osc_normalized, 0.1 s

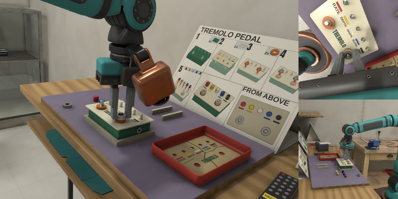R 599 102 80, 0 0 -100, 99 -14 0, 22. Camera 354 -377 312, 52 78 -34, 85 -52 11

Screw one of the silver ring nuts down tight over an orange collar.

[-0.001, -0.001, -0.002, 0.000, 0.000, -0.298, 1.00]
